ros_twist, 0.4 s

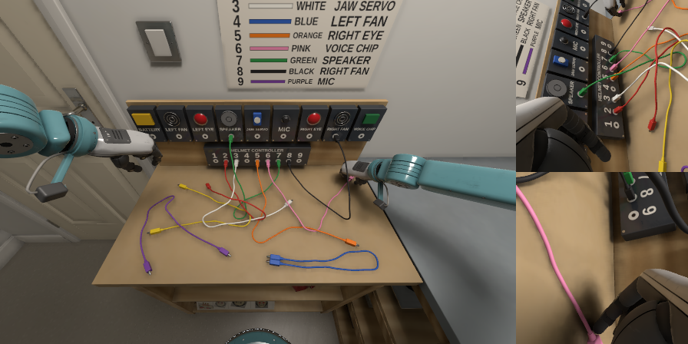R 606 -333 15, 35 -36 -87, 71 70 0, 11, tips 15 28 124, 15 65 126, 6 44 75. L 490 268 196, 34 24 -91, -58 81 0, 11, tips 15 -28 124, 15 -65 126, 7 -43 74. Base. Head 0 46. Camera 177 0 494, 70 0 -72, 0 -100 0

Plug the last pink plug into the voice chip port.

right_twist: {linear: {x: 0.024, y: -0.013, z: -0.002}, angular: {x: 0.00, y: 0.00, z: 0.00}}
right_gripper: {position: 0.011}
right_thumb: {thumb_x: 0.000, thumb_y: 0.000, thumb_z: 0.000}
right_index: {index_x: 0.000, index_y: 0.000, index_z: 0.000}
right_middle: {middle_x: 0.000, middle_y: 0.000, middle_z: 0.000}
left_twist: {linear: {x: 0.000, y: 0.000, z: 0.000}, angular: {x: 0.00, y: 0.00, z: 0.00}}
left_gripper: {position: 0.011}
left_thumb: {thumb_x: 0.000, thumb_y: 0.000, thumb_z: 0.000}
left_index: {index_x: 0.000, index_y: 0.000, index_z: 0.000}
left_middle: {middle_x: 0.000, middle_y: 0.000, middle_z: 0.000}
cmd_vel: {linear: {x: 0.000, y: 0.000}, angular: {z: 0.000}}
head: {pan: 0.00, tilt: 0.00}
